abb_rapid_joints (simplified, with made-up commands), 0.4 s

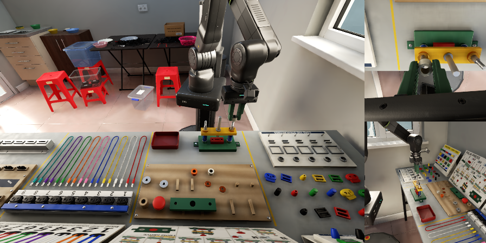R joints -40 29 99 0 52 18, 422 218 933, 0 0 -100, 38 -93 0, 20. Torso joints 435. Base. Camera 929 207 1318, -71 -28 -64, -33 94 -5
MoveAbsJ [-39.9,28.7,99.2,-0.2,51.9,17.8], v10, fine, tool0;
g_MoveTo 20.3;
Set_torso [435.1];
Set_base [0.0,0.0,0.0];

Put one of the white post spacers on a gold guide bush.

MoveAbsJ [-41.2,28.2,101.7,0.1,50.1,18.9], v50, fine, tool0;
g_MoveTo 0.0;
Set_base [0.1,0.0,0.0];
